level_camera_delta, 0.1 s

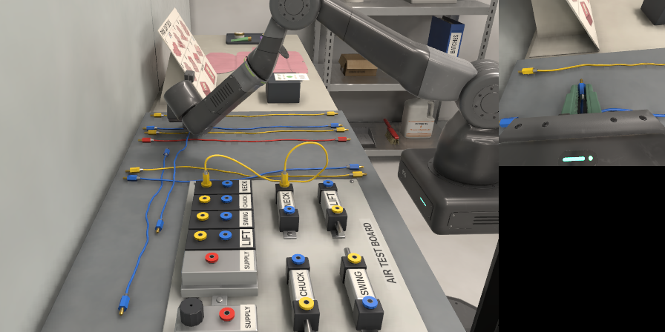R -167 509 1255, -2 57 82, 100 0 3, 13. Base. Camera 524, 0 47 88, 100 0 0

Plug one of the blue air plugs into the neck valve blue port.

R500498500500500501488 B500500500
